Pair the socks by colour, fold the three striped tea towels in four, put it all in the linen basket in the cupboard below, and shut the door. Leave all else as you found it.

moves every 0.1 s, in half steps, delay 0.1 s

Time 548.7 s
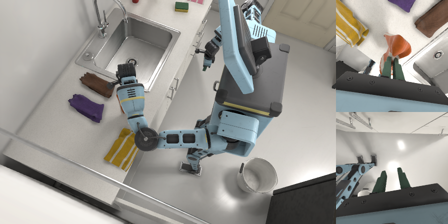C564 R587852506500600500513500599030e633743534 L468776401499600503478497598006e492738327

L542498478503470497500e504490461
L543496477502470499500e505490462
L545498476502470499500
L544498474504470499500
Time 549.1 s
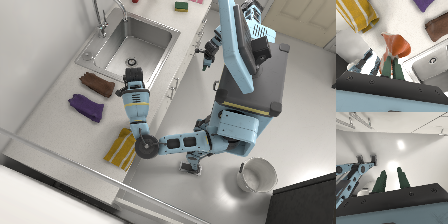C564 R587852506500600500513500599030e633743534 L477775397499600505457495590006e493737319

L545500473504470499500
L545500470503468497500
L547500466503468497500
L549504459503470497500
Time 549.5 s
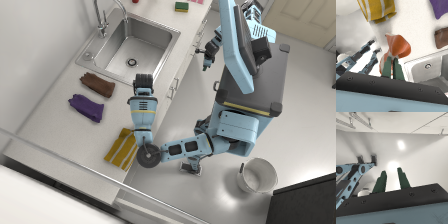C564 R587853506500600500513500599030e633743534 L487775390498600507437493577006e495738310

L554508453502470496500
L558516442502470496500
L557520437500470497500
L554522437502470496500
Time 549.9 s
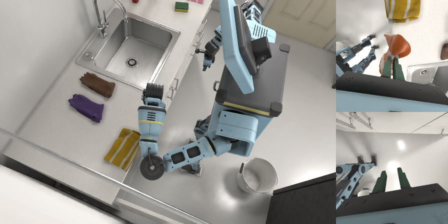C564 R587853506500600500513500599030e633743534 L499777379498600509421493561006e501741297

L544524440502470496500
L531528446502470496500
L517532455500474497500
L508538462502486499500
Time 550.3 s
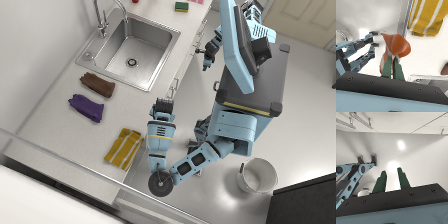C564 R587852506500600500513500599030e633743534 L507783366498599510409494541006e510742284

L499544467
L496552470
L496562470500500503500
L496572470
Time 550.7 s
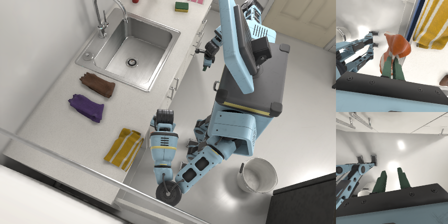C564 R587853506500600500513500599030e633743534 L507794359498599510408494538006e518744276

L494578471
L493588472501500502500
L492594475
L492598475
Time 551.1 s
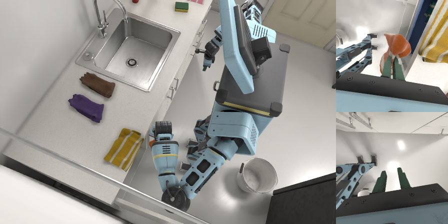C564 R587853506500600500513500599030e633743534 L506812353496599511408493538006e524748272

L492600475501498502500
L493584479
L495558488501500502500
L498528494
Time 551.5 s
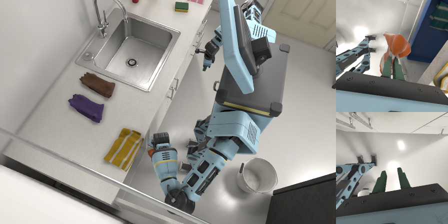C564 R587852506500600500513500599030e633743534 L504832348496599511408492537006e527753271

L499508498
hold
hold
hold
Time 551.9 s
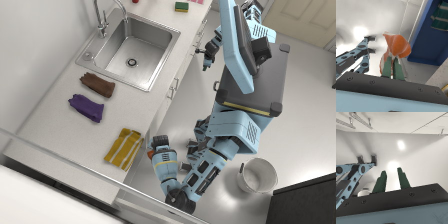C564 R587852506500600500513500599030e633743534 L504834347495599511408491538006e527754271

hold
hold
L500498503
hold
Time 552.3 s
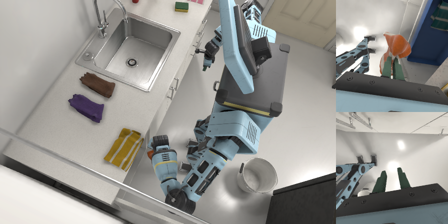C564 R587853506500600500513500599030e633743534 L504834348495599511408491538006e527754271

hold
hold
hold
hold
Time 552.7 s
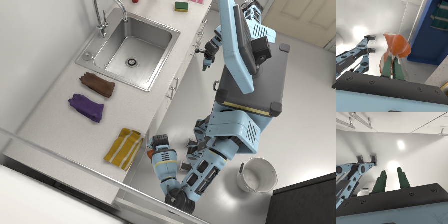C564 R587853506500600500513500599030e633743534 L504834348495599511408491538006e527754271

hold
hold
hold
hold
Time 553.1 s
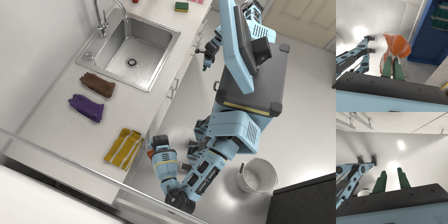C564 R587853506500600500513500599030e633743534 L504834348495599511408491538006e527754271

hold
hold
hold
Le507508499
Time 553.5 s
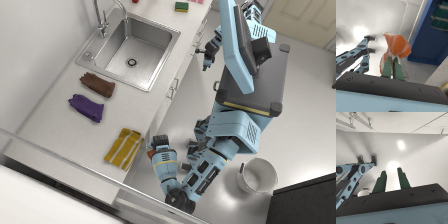C564 R587853506500600500513500599030e633743534 L504834348495599511408491538006e527754271

Le514520499
Le519528498
Le522530498
Le523530499
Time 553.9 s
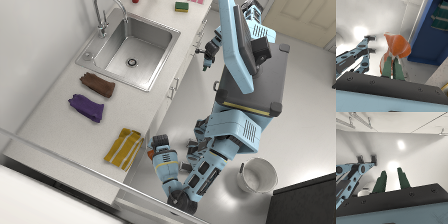C564 R587853506500600500513500599030e633743534 L504834348496599511408492538006e530759271

Le524530501
Le525534502
L498500501500500503500e527534504
Le528538506
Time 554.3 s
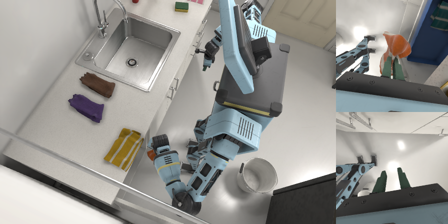C564 R587853506500600500513500599030e633743534 L504834348495599511408491538006e536766271

L500498500e530540509
Le532542510
Le533542515
Le537546519
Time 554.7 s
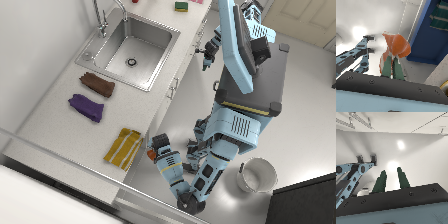C564 R587853506500600500513500599030e633743534 L504834348495599511408491538006e543775273

L498500501e538548523
Le539550528
Le540550532
L499500498e530536527
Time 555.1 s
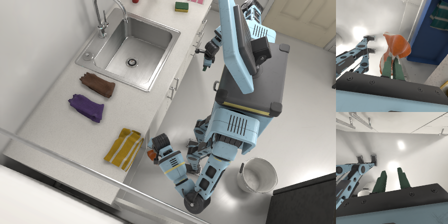C564 R587853506500600500513500599030e633743534 L504834348495599511408491538006e552786279

Le513516513
L500500500
hold
hold
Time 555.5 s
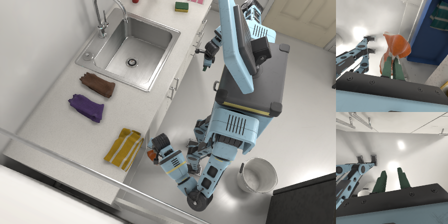C564 R587853506500600500513500599030e633743534 L504834348495599511408491538006e553788281

hold
hold
hold
R503504500499500498500 L502506499
R507514499e496510501 L504516499499500498500e504516505
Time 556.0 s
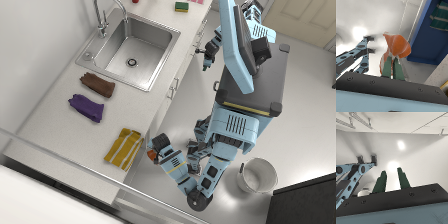C564 R587853506500600500513500599030e633743534 L504834348495599511408491538006e554788280

R509526498499500498500e488518505 L506528498499500496500e506530508
R507538496499500496500e479524509 L507538499e505542506
R500540500e476528509 L500540500500498500500e504546505
R502550499e479538509 L500550500e506552508
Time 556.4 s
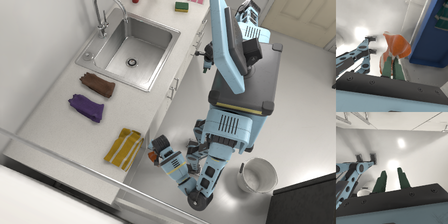C564 R589861505503600499513500599030e629749536 L506843347498599510407494537006e555796282

R496550501e482540507 L497550500e508552506
R498550501e482540507 L498548501e507552505
R498542501e484534508 L498540501e504550505
R497538500e485532507 L498536501e503548503
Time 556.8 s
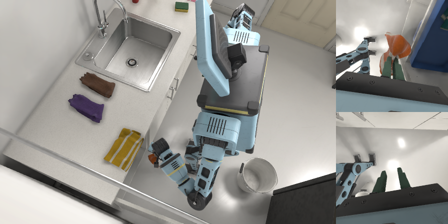C564 R589872505502600499513500599030e625758537 L506854347497599510407494537006e557807283

R497540500e487534506 L498540501e504548505
R497538503e487532506 L497538500e504546505
R498536501e488530505 L498534501e503544503
R498534501500500503500e491530505 L498532501501500502500e503542503
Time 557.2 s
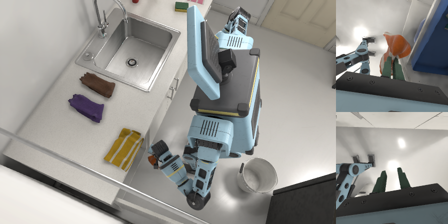C564 R588880506502600500513500599030e622765538 L506862348497599511407493537006e557817284

R499538498e491534505 L497536500e505544503
R500540500e490538503 L499540498e505546506
R494540502e491538502 L500540500498500501500e505546506
R500538500e493534504 L498536501e504544507
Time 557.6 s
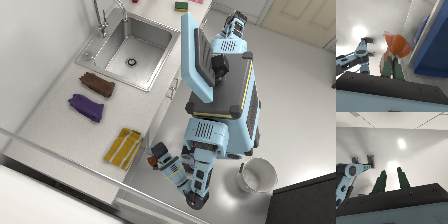C564 R588889505501600499513501599030e621773539 L505870347496599511408492537006e558827285

R498536501e493534504 L498536501e505544506
R498538501e494538502 L498538501e506544508
R499538498501500502500e494536502 L498536501e506542508
R498536501e494536502 L497536500501500502500e508542506
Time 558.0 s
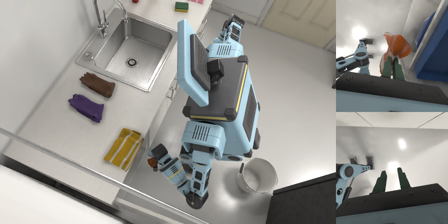C564 R588897506501600500513500599030e619781540 L505878348496599511408492538006e559837287

R497538503e494536502 L499538498e509544508
R500540500e494538502 L500540500e510548512
R497536500e493534504 L498534501e507548515
R497526500e491524505 L498524501e506542513
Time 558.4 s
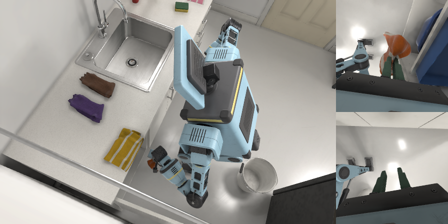C564 R587905506500600500513500599030e618789540 L505887348495599511408492538006e561847289

R497514500e494514502 L497514500e509528514
R498506501 Le509514514
hold
hold
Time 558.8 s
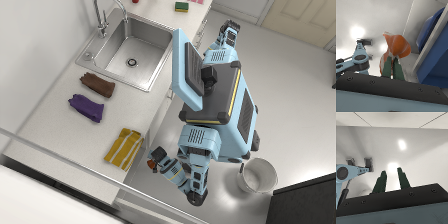C564 R587907506500600500513500599030e617790541 L504888348495599511408491538006e562851291

hold
hold
hold
hold
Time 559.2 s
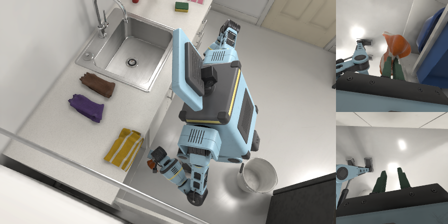C564 R587907506500600500513500599030e617790541 L504888348495599511408491538006e563851291

hold
hold
hold
hold
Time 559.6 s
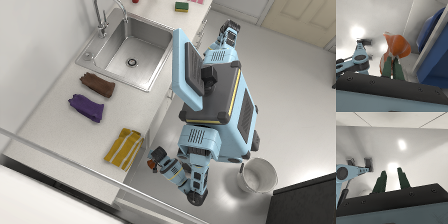C564 R587907506500600500513500599030e617790541 L504888348495599511408491538006e563851291

hold
hold
hold
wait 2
L492498509504500507500
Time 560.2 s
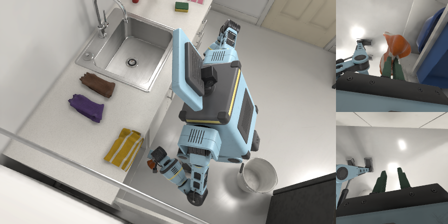C564 R587907506500600500513500599030e617790541 L504888348495599511408491538006e563851291

L484498518506500516500
L476498528509500524500
L468496534513500528500
L462494539513500531500
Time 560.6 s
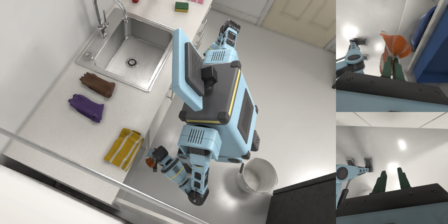C564 R587907506500600500513500599030e617790541 L500888352482597516410477537006e566852293

L459492539514500533500
L458492537514500533500
L458492537513500531500
L454492538513500531500e511510517
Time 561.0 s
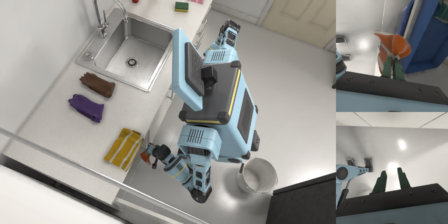C564 R587907506500600500513500599030e617790541 L491886361460588526418453534006e570854297

L451492538513500531500e507510518
L450492536513500528500e502514524
L448492538512500527500e496518529
L445490540510500525500e488520533
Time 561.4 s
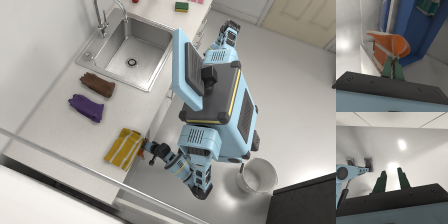C564 R587907506500600500513500599030e617790541 L480885369442574533431434528006e570857302

L442490540510500525500e484520537
L441490538510500525500e480518535
L438492535509500524500e476518533
L439494530507500515500e464516532
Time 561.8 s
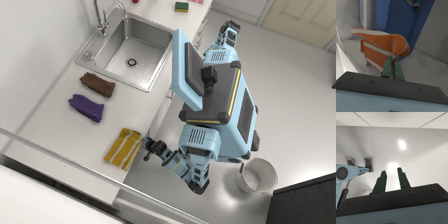C564 R587907506500600500513500599030e617790541 L467883378430560538445420523006e565861310

L441498526505500509500e455514530
L441502526e448512528
L441506526500500500500e440510528
L439508524e440506528
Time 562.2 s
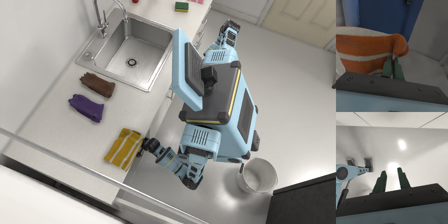C564 R587907506500600500513500599030e617790541 L454883384426554540450416521006e554864317

L439510524e443504529
L441512523499500498500e445502530
L443512521e447498530
L444514523499500496500e446496529
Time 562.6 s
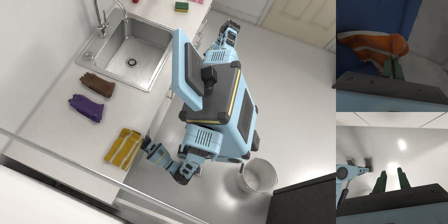C564 R587907506500600500513500599030e617790541 L441885389427555539449417521006e541864323

L442520524498500494500e443494531
L441526523496500493500e441490533
L442532524496500493500e443486534
L450538521498500491500
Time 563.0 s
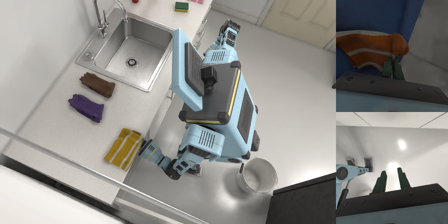C564 R587907506500600500513500599030e617790541 L428890394429559538445420523006e528862331

L462544516497500490500
L476552509493500482500
L490558503490500475500
L497550500489500478500
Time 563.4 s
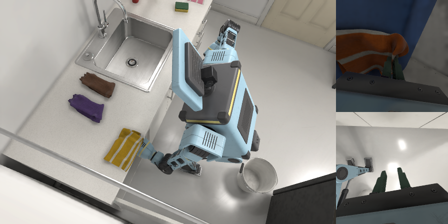C564 R587907506500600500513500599030e617790541 L421901398437569536436428526006e519859337

L500538500493500485500
L502520499496500493500
L502508499
hold
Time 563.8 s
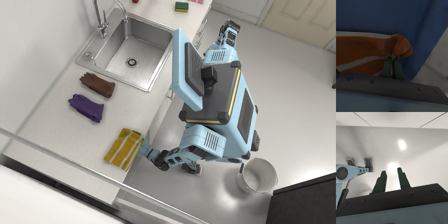C564 R587907506500600500513500599030e617790541 L420908398444576533430435529006e517858340

L500502500
hold
L506508498499500496500
L509514495498500494500
L511516494498500494500
L512518493498500494506
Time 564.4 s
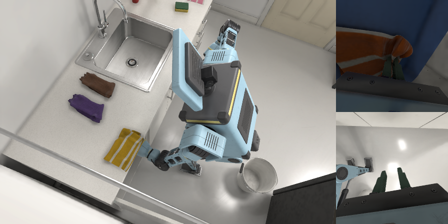C564 R587907506500600500513500599030e617790541 L421908397445577532429437529006e517858339

L509516495
L502512499498500494519
L497512500
L499516498498500494516
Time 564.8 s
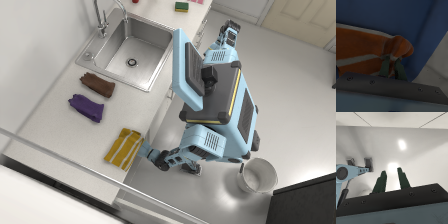C564 R587907506500600500513500599030e617790541 L421907397446578532428437530022e516857340

L497512500
L500514500499500496506
L506498498501500502500
L513480494502498506504e518510478
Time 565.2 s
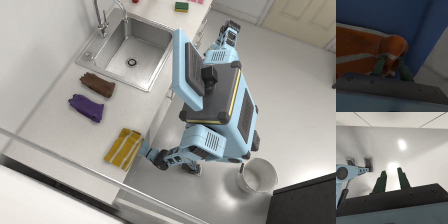C564 R587907506500600500513500599030e617790541 L420906398446578532428438530038e516857340

L513462494503498510500
L512452495505500512500
L513454494505500512500
L512458495506500511500
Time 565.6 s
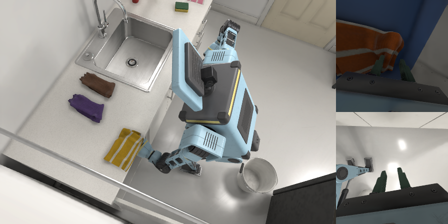C564 R587907506500600500513500599030e617790541 L423898396440573534433431527041e521860335

L507474496
L502492499500500503503
hold
hold
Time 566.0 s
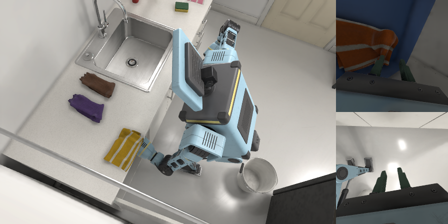C564 R587907506500600500513500599030e617790541 L424893396437570535435428526044e522860333

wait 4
L499500498
hold
hold
hold
L515518496500502497478
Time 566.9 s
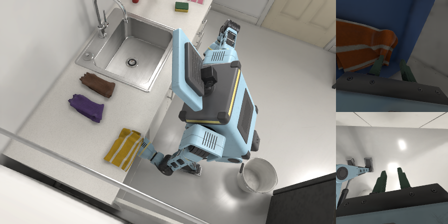C564 R587907506500600500513500599030e617790541 L424893396437570535435428526044e522860333

L528536493501502494466
L522544495499502493500
L510544500499502493480
R500500500 L501546502498500494500
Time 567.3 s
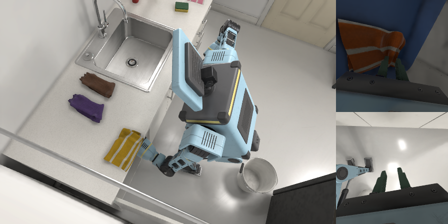C564 R587907506500600500513500599030e617790541 L428901395441572536433431527005e525861332

L494546502499500496500
L482528507
L473510512500500500500e473488514
L467500514500500503500e469486515
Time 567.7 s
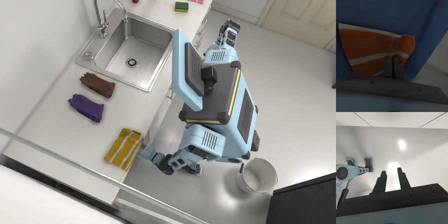C564 R587907506500600500513500599030e617790541 L426908396442574535431433528003e521860336

L466502512
L467502514501500502500
L467502514501500502500
L467502514501500502500
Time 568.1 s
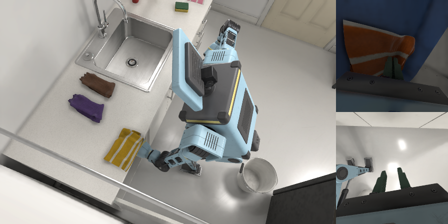C564 R587907506500600500513500599030e617790541 L419908399441573536432432528003e515857340

L467502514501500502500
L466504512500500503500
L466504512500500503500
L467504514501500502500
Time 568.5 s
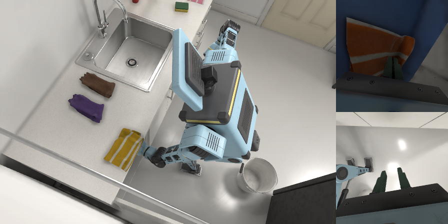C564 R587907506500600500513500599030e617790541 L411908402440571536434430527003e509853345

L467504514501500502500
L467504514501500502500
L470502511500500503508
L482488507501500504500
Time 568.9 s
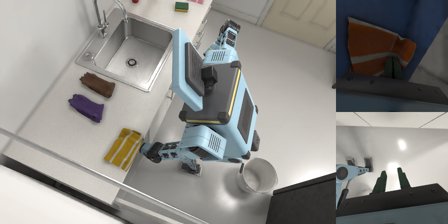C564 R587907506500600500513500599030e617790541 L404908405439570537435429526004e503847351

L496472501501500502513
L499450498503500503500
L505442496502500506509e514516470
L517444489502498506500e523520465
